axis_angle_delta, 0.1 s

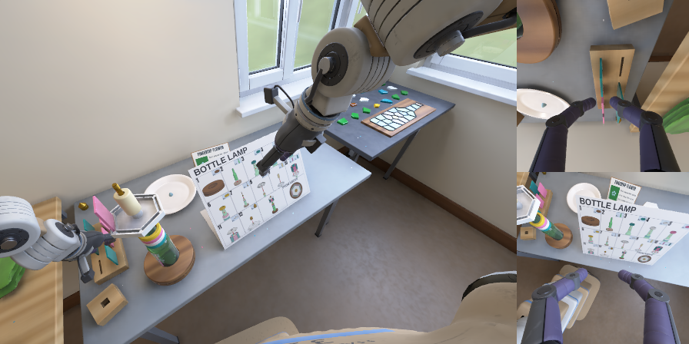R 380 -166 391, 38 17 -91, 42 -91 0, 46, tips 0 -31 146, 0 31 147. L 493 310 118, 45 13 -88, -28 96 0, 20, tips 0 18 146, 0 -18 146. Base. Head -20 45. Camera 98 -27 678, 66 -24 -71, -34 -94 0

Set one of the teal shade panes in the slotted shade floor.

right position: 0.0 0.0 0.0; gripper: 4.6; thumb: 0.0 0.0 0.0; index: 0.0 0.1 0.0
left position: 0.0 0.0 0.0; index: 0.0 0.0 0.0
base: 0.0 0.0 0.0
head: 0.1 0.0
